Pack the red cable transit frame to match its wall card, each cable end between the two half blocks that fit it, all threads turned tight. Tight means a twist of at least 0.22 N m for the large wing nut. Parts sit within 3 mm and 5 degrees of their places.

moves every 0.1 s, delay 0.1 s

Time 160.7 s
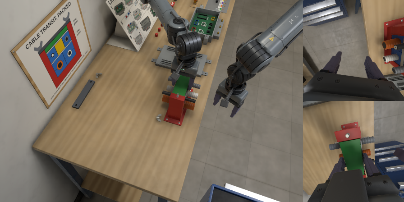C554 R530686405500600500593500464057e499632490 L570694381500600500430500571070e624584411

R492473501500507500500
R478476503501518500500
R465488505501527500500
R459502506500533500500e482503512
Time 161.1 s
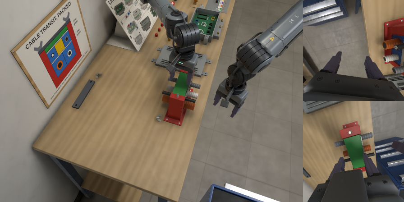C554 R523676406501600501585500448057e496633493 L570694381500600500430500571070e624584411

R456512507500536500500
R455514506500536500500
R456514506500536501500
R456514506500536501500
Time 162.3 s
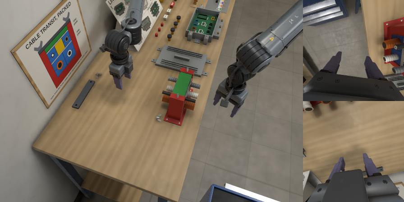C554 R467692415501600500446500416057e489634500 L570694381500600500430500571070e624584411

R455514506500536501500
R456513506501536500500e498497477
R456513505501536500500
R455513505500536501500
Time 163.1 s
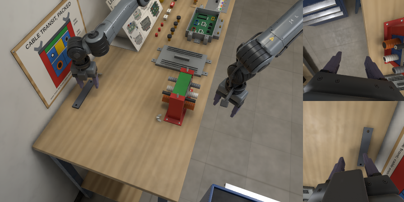C554 R426705421501600500401501517057e484629478 L570694381500600500430500571070e624584411

R483505502500514500500
R493502501
R498500500500501501500
hold
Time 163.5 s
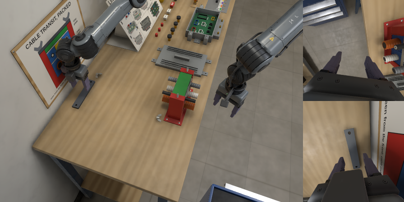C554 R419707422501600500406500534057e481627475 L570694381500600500430500571070e624584411

hold
R500509500
R501518500
R501523500
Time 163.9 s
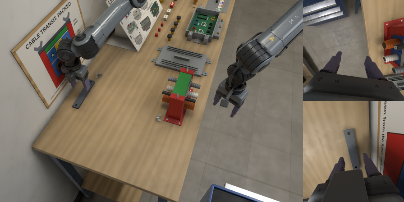C554 R419709422500600500406500534057e482627475 L570694381500600500430500571070e624584411

R500524500
R500520500
R500515500
R500509500
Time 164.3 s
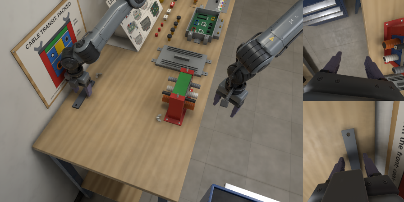C554 R420719422500600500406500534057e480626472 L570694381500600500430500571070e624584411

hold
hold
hold
R500500500500500499460
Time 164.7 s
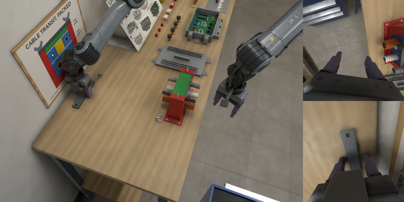C554 R420721422500600500406500534057e480625471 L570694381500600500430500571070e624584411

R500500500500500499460
R500499499500500500460
hold
R500500500500500500460
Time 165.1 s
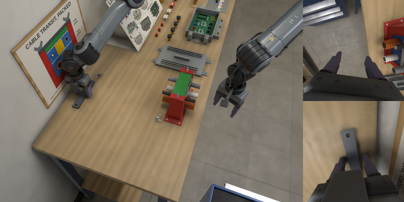C554 R420721422500600500406500534048e479625471 L570694381500600500430500571070e624584411

R500500501500500500460
hold
hold
R500498500
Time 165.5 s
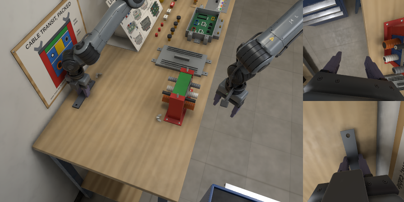C554 R420721422500600500406500534031e480625471 L570694381500600500430500571070e624584411

R501487500500499500500e506501501
R504475499500496500500
R517469497500485500500
R531470496500474500500
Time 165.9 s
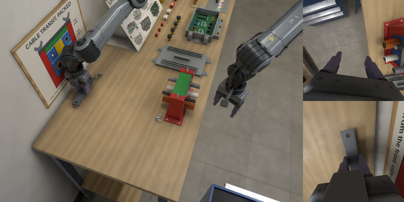C554 R421713422500600500404500529031e482626472 L570694381500600500430500571070e624584411

R542476495500468500500
R546481493500464500500
R546484494500463500500
R546485494500462500500
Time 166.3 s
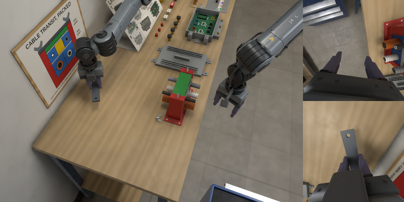C554 R439703419500600500402500479031e488632486 L570694381500600500430500571070e624584411

R546485494500462499500
R545484494501463499500
R544484494500463500500
R545484494500463500500
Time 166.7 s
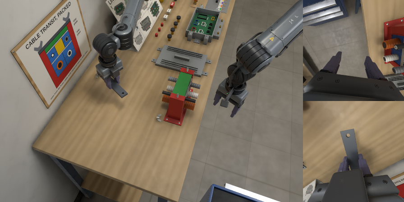C554 R462695416500600500434500425031e488634499 L570694381500600500430500571070e624584411

R546484494500463500500
R545484493500463499500
R545484494500463499500
R545484494500464500500
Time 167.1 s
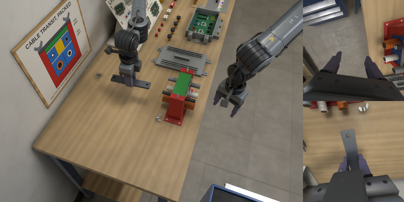C554 R480689413500600500478500402031e488634502 L570694381500600500430500571070e624584411

R545484493500464500500e500499493
R545483493500463499500e503499490
R545483493500463499500
R545484494500464500500
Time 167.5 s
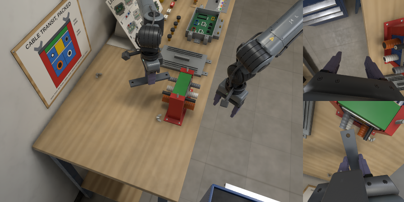C554 R500682410500600500534500406031e488634499 L570694381500600500430500571070e624584411

R545484494500464500500
R545484493500464499500
R544485494500464499500
R540488494500467500500
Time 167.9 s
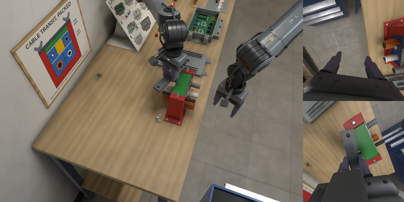C554 R519675407500600500579500438031e493633494 L570694381500600500430500571070e624584411

R528500496500478500500
R515511498500488499500
R505510500
R501503500500499500500
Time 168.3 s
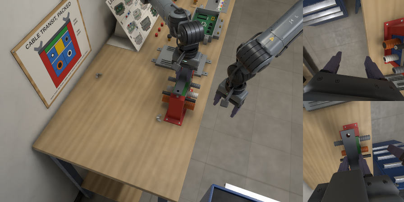C554 R530676406500600500593500464031e498632490 L570694381500600500430500571070e624584411

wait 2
R500500500
R500500500
R500501500
R500504501
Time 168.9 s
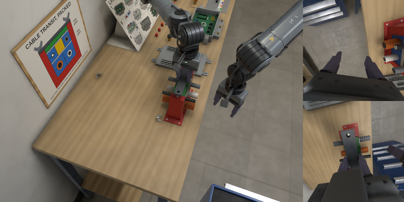C554 R530676406500600500593500464031e498632490 L570694381500600500430500571070e624584411

R500506501
R500505500
R500504500
R500505500
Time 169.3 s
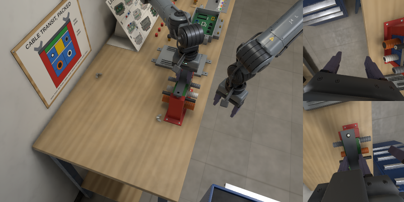C554 R530679406500600500593500464031e498632490 L570694381500600500430500571070e624584411

R500506500
R500507499
R500507499
R500505500
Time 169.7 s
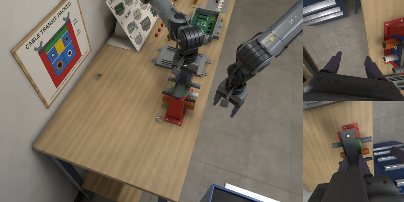C554 R530682406500600500593500464031e498632490 L570694381500600500430500571070e624584411

hold
hold
R500502500500500500524
hold
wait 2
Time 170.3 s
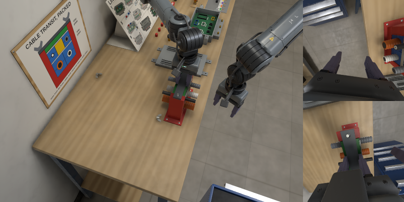C554 R530682406500600500593500464031e498632490 L570694381500600500430500571070e624584411

hold
hold
hold
hold
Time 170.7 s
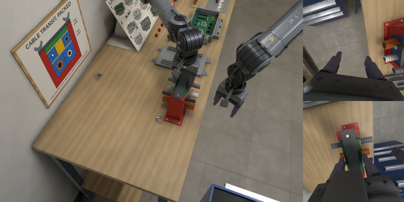C554 R530683406500600500593500464055e498632490 L570694381500600500430500571070e624584411

R498495502500503500500
R494485504500509500500
R485482510500517500500
R472487518501527499500
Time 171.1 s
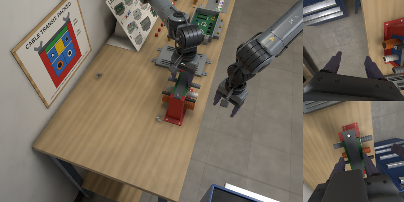C554 R528679407500600500589500455055e498633491 L570694381500600500430500571070e624584411

R461496525503533497500e486505526
R455504525504534496500
R452512523504534496500
R452518520503534497500
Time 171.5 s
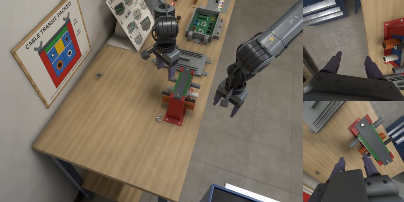C554 R511678417506600503558499418055e493635502 L570694381500600500430500571070e624584411

R452522517501534499500
R452525513500534500500
R451527510500533502500
R452530508500532506500 L500500500
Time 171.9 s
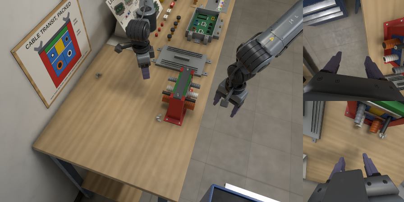C554 R490688425509600501509500400055e495635513 L570694381500600500430500571070e624584411

R451532508501531510500
R451533508503528514500
R451531509506525519500
R451527514510521523500
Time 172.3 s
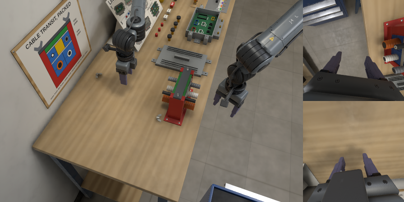C554 R466704429489599505461501408055e484634512 L570694381500600500430500571070e624584411

R451520520513516527500e440489471
R453511526516512529500
R455501530518509529500
R456493532519508527500
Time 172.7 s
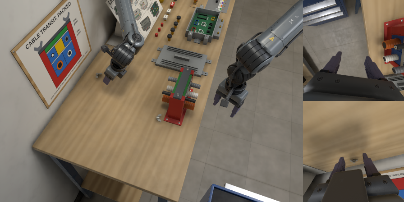C554 R445709440453582533443500418055e460628499 L570694381500600500430500571070e624584411

R463489530517508523500
R474489523513506517500
R486492514509504510500
R495497506
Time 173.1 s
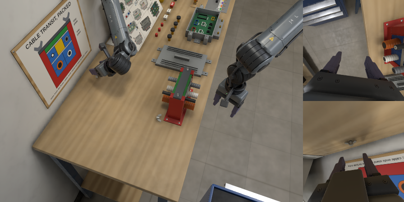C554 R433705450438559551436499423055e453624492 L570694381500600500430500571070e624584411

R500500501
hold
hold
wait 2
R501500500
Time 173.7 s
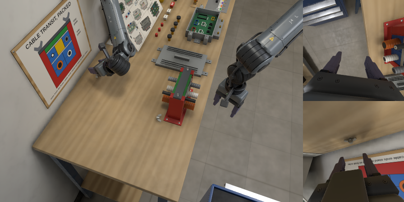C554 R432704451438558553435500424055e453623491 L570694381500600500430500571070e624584411

hold
R501501500
hold
hold
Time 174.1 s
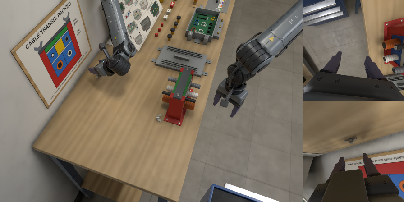C554 R433705451438558553435500424055e453623490 L570694381500600500430500571070e624584411

R500509500
R500518499
R501523500
R500523500
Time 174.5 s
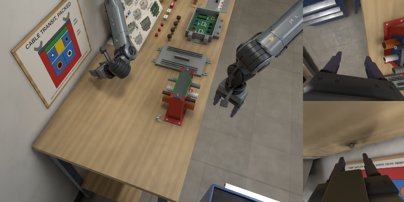C554 R433711451438558553435500424055e460626489 L570694381500600500430500571070e624584411

R500521500
R500516499
R500509499
hold
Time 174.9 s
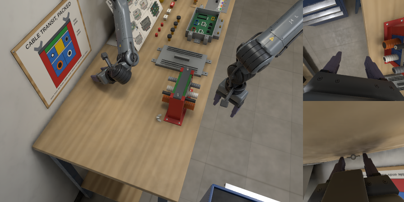C554 R433718451438558553435501424055e466628486 L570694381500600500430500571070e624584411

hold
hold
R500500500500499500476
hold
R500500500500500500500
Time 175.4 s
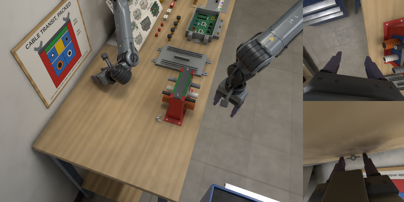C554 R433718451438558553435500424055e467628486 L570694381500600500430500571070e624584411

hold
hold
hold
hold
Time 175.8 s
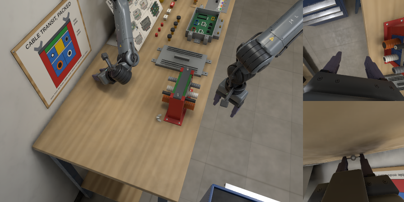C554 R433718451438558553435500424038e467628486 L570694381500600500430500571070e624584411

hold
R501494499498502498500
R504484498495504494504
R510475495489508488500
R518470490482513482500
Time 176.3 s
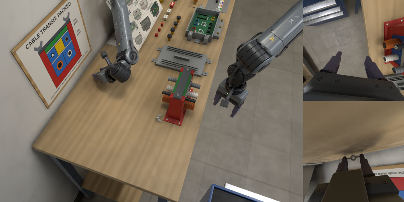C554 R434715450442562552433500426038e463627489 L570694381500600500430500571070e624584411

R527467482478516479500
R535466476476518480500e508506522
R543468472476520483500e516507513
R546470470477520486500e521508507
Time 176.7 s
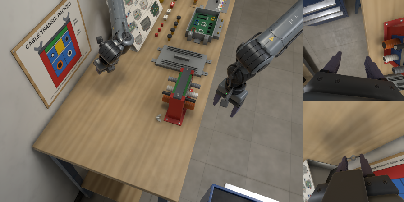C554 R447699441478592533416499446038e461629504 L570694381500600500430500571070e624584411

R548472469479520489500e523508503
R550474469482520492500e526508502
R551475471484520494500e524507501
R550476473485520496500e521505499
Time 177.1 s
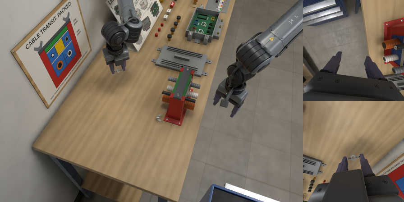C554 R468687428498600507404500474038e471632505 L570694381500600500430500571070e624584411

R550477473486519498500
R550479473487519499500e510501491
R550481473488519499500e506500485
R551482473488518500500e501498476
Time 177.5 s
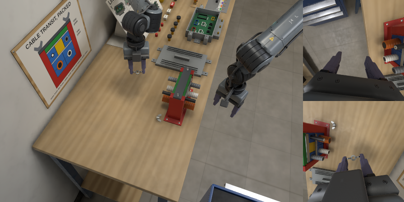C554 R487678417499599489400499500038e475633502 L570694381500600500430500571070e624584411

R550486471488516501500e502496472
R549490469488514502500e508496468
R548496467485511503500e519496469
R544500465482509504500e532499479
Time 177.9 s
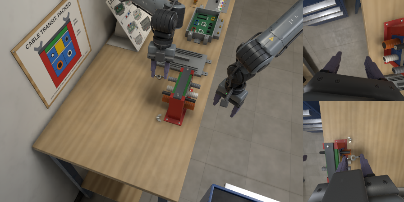C554 R512672402491595469403499526038e478631486 L570694381500600500430500571070e624584411

R534506470482507505500e536502494
R520510479484505505500e528504507
R509510490488503504500
R503506497
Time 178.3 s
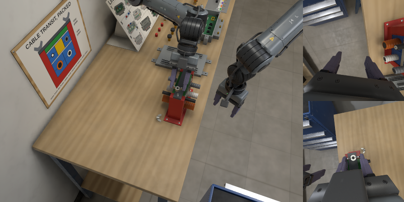C554 R524674391481585450406500535038e489631485 L570694381500600500430500571070e624584411

hold
hold
hold
hold
R499500500
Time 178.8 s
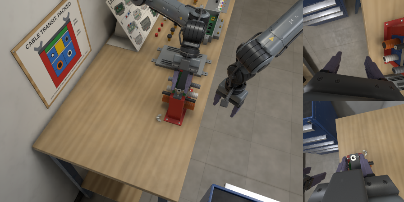C554 R524675390480582446407500536038e490632486 L570694381500600500430500571070e624584411

R498500500
hold
hold
hold
R500502500
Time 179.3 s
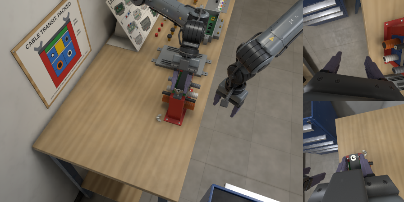C554 R524675390479582446407500536038e490632486 L570694381500600500430500571070e624584411

R500505500500500501500
R500506500
R500505500
hold
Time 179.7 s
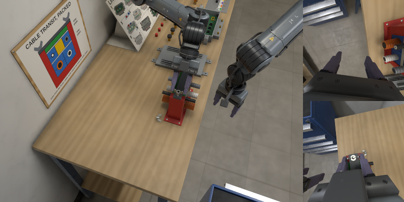C554 R524677390479581446407499536038e491632487 L570694381500600500430500571070e624584411

hold
R499501500
R499498500
R500497500
R500498500
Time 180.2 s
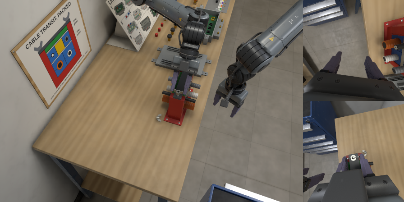C554 R524676390479582446407499536038e490632486 L570694381500600500430500571070e624584411

hold
hold
R500502499500501501500
R500505499
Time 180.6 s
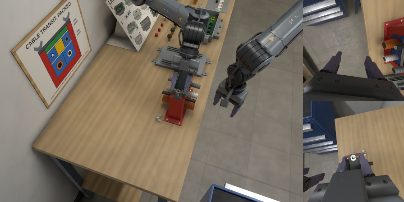C554 R524676390479582446407499536038e490632486 L570694381500600500430500571070e624584411

R501504499
R501502501500500500500
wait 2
R501502502
hold
R500502503
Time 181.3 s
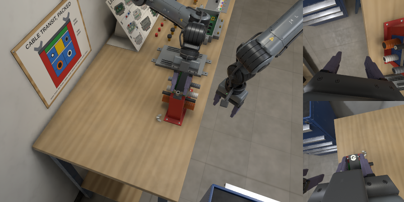C554 R524677389477581446407498537038e491632486 L570694381500600500430500571070e624584411

R500502502
R499502502
R499502501
R500502501
hold
hold
R500503501
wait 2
R500503502501500500510
R500503502501500500508
hold
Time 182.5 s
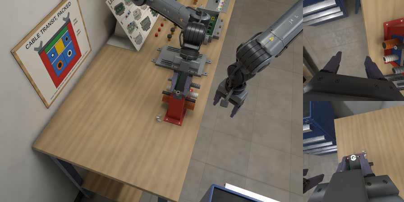C554 R524677389477581446407498537038e491632486 L570694381500600500430500571070e624584411

hold
R501499499504498498500
R501497499512495496500
R500496499520491494500
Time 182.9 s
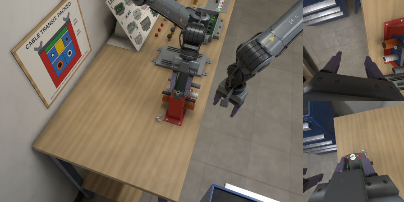C554 R524678390479583448407498536046e491632486 L570694381500600500430500571070e624584411

R500497499526485493500
R500498501528479495500
R500498501525473497500
R500499500519469499500
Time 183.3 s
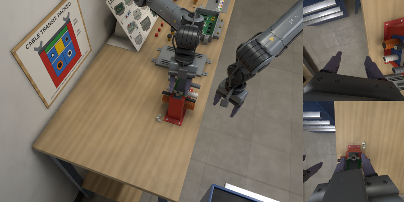C554 R524676390496598483400497508046e496629478 L570694381500600500430500571070e624584411

R500499500513466501500
R500499500507464502500
R499499499503463501500
R499501500501462500500
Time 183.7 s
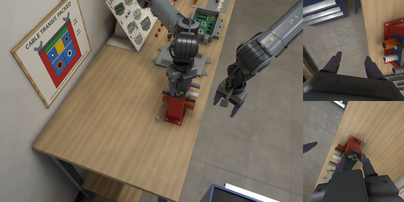C554 R524676390499600499407499463046e498627474 L570694381500600500430500571070e624584411

R500500499500462500500
R500500499500462500500
R500500498500463500500
R500500499500463500500
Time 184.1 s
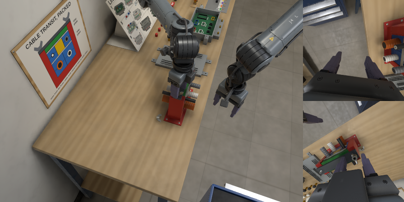C554 R524676389499600499449499414046e499628476 L570694381500600500430500571070e624584411

R500500499500464500500
R499500499500469500500
R499501500501476500500
R500501500501485500500
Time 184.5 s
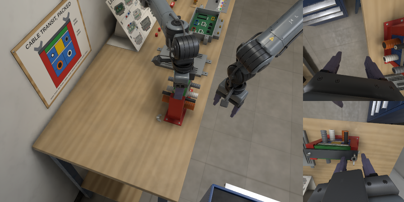C554 R523676389500600499498499400046e500628476 L570694381500600500430500571070e624584411

R501500500500494500500
hold
hold
hold
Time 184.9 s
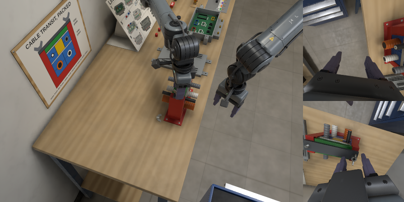C554 R524676389500600500507500400046e500628476 L570694381500600500430500571070e624584411

R509501500
R518503499
R519502488
R513501476
